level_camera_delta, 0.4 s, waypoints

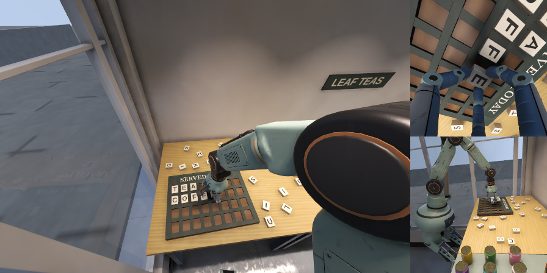R 41 609 301, -6 100 5, -17 -6 98, 31, tips 0 -23 146, 20 11 146, -21 12 146. Base. Camera 671, 0 66 75, 100 0 0

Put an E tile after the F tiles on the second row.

R498501500500501500485t500506498i490496496m510495496 B500500500
